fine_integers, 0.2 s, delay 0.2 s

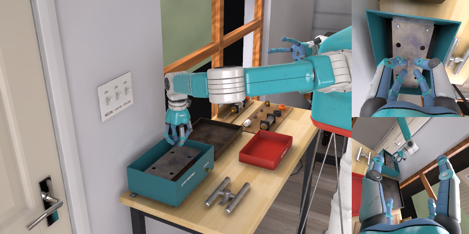R 341 -11 349, 34 94 -7, 94 -33 9, 126, tips 0 -73 123, 72 0 123, 0 72 123, -72 0 123. L 460 457 150, 3 0 -100, -46 -89 -2, 24, tips 0 19 123, 18 0 123, 0 -18 123, -19 0 123. Base. Camera -396 1367 824, 62 -66 -42, -74 -67 -4
34113,-1132,34916,-14879,-11497,-14797,12610,0,-7256,12322,7237,0,12328,0,7237,12328,-7236,0,12328,46043,45738,14982,-30418,7387,-505,2351,0,1853,12283,1848,0,12272,0,-1837,12273,-1874,0,12319,0,0,0

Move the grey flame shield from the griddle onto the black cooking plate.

34102,-1103,34927,-14872,-11503,-14804,12610,0,-7253,12323,7235,0,12329,0,7235,12329,-7235,0,12329,46203,48979,13219,-30102,9042,-27,2389,0,1864,12283,1884,0,12286,0,-1873,12287,-1877,0,12258,23,0,-1
